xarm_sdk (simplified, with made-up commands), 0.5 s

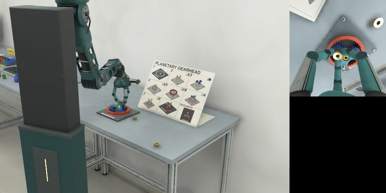R 553 14 66, 1 0 -100, -98 19 -1, 22, tips 0 -19 153, 16 9 153, -17 10 152. Base. Camera -1075 -761 745, 88 34 -34, 37 -93 1
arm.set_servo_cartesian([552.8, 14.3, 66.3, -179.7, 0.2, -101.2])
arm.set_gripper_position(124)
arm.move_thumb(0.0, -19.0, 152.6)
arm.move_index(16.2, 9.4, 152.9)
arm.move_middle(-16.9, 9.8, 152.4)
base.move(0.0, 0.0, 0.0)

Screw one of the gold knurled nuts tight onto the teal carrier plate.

arm.set_servo_cartesian([552.6, 14.3, 65.9, -180.2, 0.1, -151.5])
arm.set_gripper_position(24)
arm.move_thumb(0.0, 2.0, 140.5)
arm.move_index(-9.9, -5.8, 134.3)
arm.move_middle(8.6, -5.3, 134.9)
base.move(-0.1, 0.0, 0.0)
